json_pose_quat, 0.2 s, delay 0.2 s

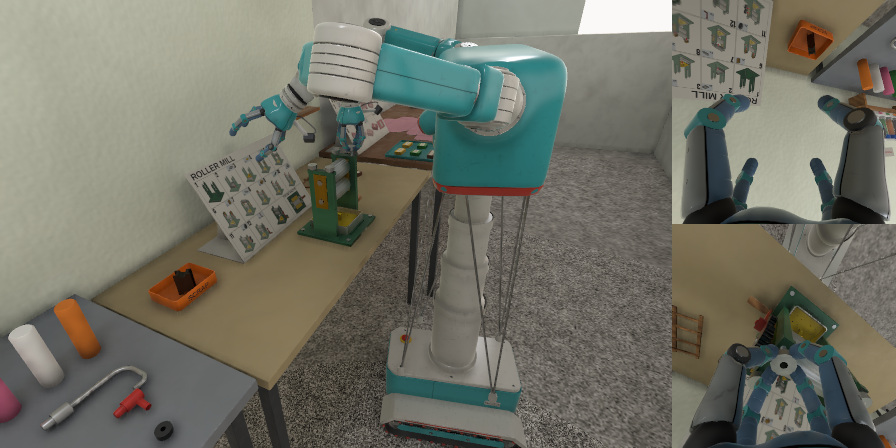R 374 -91 262, 1 0 -100, 41 91 1, 21, tips 0 -17 123, 17 0 123, 0 17 123, -18 0 122. L 545 237 382, 77 10 -63, -53 66 -54, 96, tips 0 55 123, 55 0 123, 0 -55 123, -55 0 123. Base. Camera 152 1015 619, 22 -84 -49, -97 -22 -6
{"right": {"position": [0.374, -0.091, 0.262], "rotation": [0.005, 0.208, 0.978, 0.002], "gripper": 0.021, "thumb": [0.000, -0.017, 0.123], "index": [0.017, 0.000, 0.123], "middle": [0.000, 0.017, 0.123], "ring": [-0.018, 0.000, 0.122]}, "left": {"position": [0.545, 0.237, 0.382], "rotation": [0.407, -0.392, 0.814, -0.136], "gripper": 0.096, "thumb": [0.000, 0.055, 0.123], "index": [0.055, 0.000, 0.123], "middle": [0.000, -0.055, 0.123], "ring": [-0.055, 0.000, 0.123]}, "base": [0.000, 0.000, 0.000]}

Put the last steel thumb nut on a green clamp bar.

{"right": {"position": [0.374, -0.091, 0.258], "gripper": 0.006, "thumb": [0.000, -0.008, 0.119], "index": [0.004, -0.001, 0.117], "middle": [0.000, 0.005, 0.117], "ring": [-0.006, -0.001, 0.117]}, "left": {"position": [0.546, 0.237, 0.381], "gripper": 0.097, "ring": [-0.056, 0.000, 0.123]}}
